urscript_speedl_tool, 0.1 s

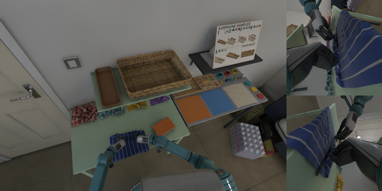R 31 1067 379, -23 76 61, -97 -18 -16, 0, tips 15 47 121, 21 58 125, 4 52 122. L -114 1067 343, -19 75 63, -86 18 -47, 0, tips 13 -50 120, 19 -56 124, 5 -53 124. Base. Camera 1095, 5 81 58, 100 -6 0

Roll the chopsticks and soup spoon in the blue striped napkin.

speedl(in_tool([0.000, 0.000, 0.000, 0.00, 0.00, 0.00]), a=5) # right
rq_move(255) # right
set_thumb([-0.010, -0.140, 0.060]) # right
set_index([0.000, 0.090, 0.040]) # right
set_middle([0.000, 0.050, 0.020]) # right
speedl(in_tool([0.000, 0.000, 0.000, 0.00, 0.00, 0.00]), a=5) # left
rq_move(255) # left
set_thumb([-0.010, 0.140, 0.050]) # left
set_index([0.000, -0.080, 0.040]) # left
set_middle([0.000, -0.050, 0.020]) # left
set_base([0.000, 0.000, 0.00])
